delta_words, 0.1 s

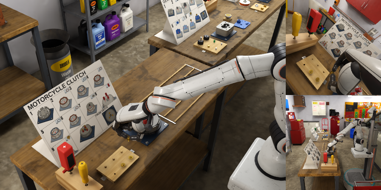R -55 1009 912, -2 100 1, -92 -2 39, 1, tips 24 49 155, 26 80 157, 9 62 93, -14 59 84, -30 58 76. Base. Camera 1108, 0 65 76, 100 0 0

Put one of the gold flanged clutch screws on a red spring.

R right 20 up 15 away 47 tipaway 1 close 1t500504499i500496499m500500500r500500500l501499501 B500500500
